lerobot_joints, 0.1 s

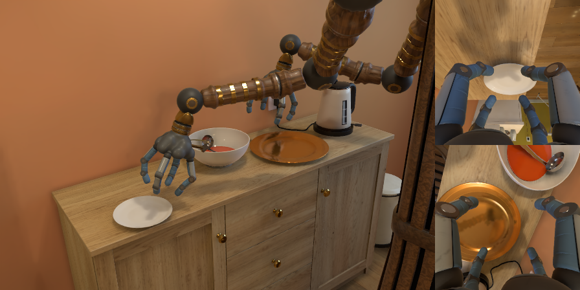R joints 52 33 -74 104 41 -96 65, 663 -160 960, 14 24 -96, 86 -52 0, 161, tips 0 -93 179, 88 0 179, 0 88 179, -88 0 179. L joints -52 53 107 104 -56 -63 -25, 594 436 886, 10 38 -92, -82 -49 -29, 87, tips 0 53 179, 54 0 179, 0 -53 179, -53 0 179. Torso joints 511. Camera -401 1090 1526, 68 -61 -40, -68 -73 -3
{"right_j1.pos": 52.2, "right_j2.pos": 33.0, "right_j3.pos": -73.5, "right_j4.pos": 104.1, "right_j5.pos": 41.0, "right_j6.pos": -96.1, "right_j7.pos": 64.5, "right_grip.pos": 83, "right_thumb_x.pos": 0.0, "right_thumb_y.pos": -92.9, "right_thumb_z.pos": 179.3, "right_index_x.pos": 88.1, "right_index_y.pos": 0.0, "right_index_z.pos": 179.2, "right_middle_x.pos": 0.0, "right_middle_y.pos": 88.1, "right_middle_z.pos": 179.2, "right_ring_x.pos": -88.1, "right_ring_y.pos": 0.0, "right_ring_z.pos": 179.2, "left_j1.pos": -51.6, "left_j2.pos": 52.9, "left_j3.pos": 107.3, "left_j4.pos": 104.0, "left_j5.pos": -56.0, "left_j6.pos": -62.9, "left_j7.pos": -24.9, "left_grip.pos": 44, "left_thumb_x.pos": 0.0, "left_thumb_y.pos": 52.9, "left_thumb_z.pos": 179.0, "left_index_x.pos": 53.5, "left_index_y.pos": 0.0, "left_index_z.pos": 179.0, "left_middle_x.pos": 0.0, "left_middle_y.pos": -53.3, "left_middle_z.pos": 178.8, "left_ring_x.pos": -53.3, "left_ring_y.pos": 0.0, "left_ring_z.pos": 178.8, "t1.pos": 511.1}

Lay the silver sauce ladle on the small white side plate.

{"right_j1.pos": 52.1, "right_j2.pos": 30.9, "right_j3.pos": -71.1, "right_j4.pos": 105.1, "right_j5.pos": 40.7, "right_j6.pos": -94.5, "right_j7.pos": 69.5, "right_grip.pos": 74, "right_thumb_x.pos": 0.0, "right_thumb_y.pos": -85.4, "right_thumb_z.pos": 179.3, "right_index_x.pos": 77.1, "right_index_y.pos": 0.0, "right_index_z.pos": 179.3, "right_middle_x.pos": 0.0, "right_middle_y.pos": 77.1, "right_middle_z.pos": 179.3, "right_ring_x.pos": -77.1, "right_ring_y.pos": 0.0, "right_ring_z.pos": 179.3, "left_j1.pos": -52.9, "left_j2.pos": 56.0, "left_j3.pos": 107.3, "left_j4.pos": 107.7, "left_j5.pos": -53.6, "left_j6.pos": -66.1, "left_j7.pos": -27.7, "left_grip.pos": 33, "left_thumb_x.pos": 0.0, "left_thumb_y.pos": 40.1, "left_thumb_z.pos": 179.0, "left_index_x.pos": 41.2, "left_index_y.pos": 0.0, "left_index_z.pos": 179.0, "left_middle_x.pos": 0.0, "left_middle_y.pos": -41.0, "left_middle_z.pos": 178.8, "left_ring_x.pos": -41.0, "left_ring_y.pos": 0.0, "left_ring_z.pos": 178.8, "t1.pos": 510.5}
